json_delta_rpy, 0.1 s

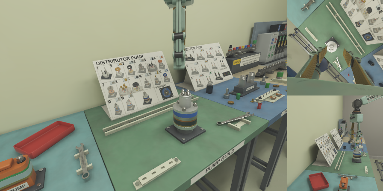R 651 -437 271, -1 0 -100, -14 -99 0, 76. Base. Camera 695 54 344, 17 -91 -37, -99 -15 -9

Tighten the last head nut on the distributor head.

{"arm": {"position": {"x": 1.5, "y": -0.7, "z": 1.0}, "grip": 0.57}}
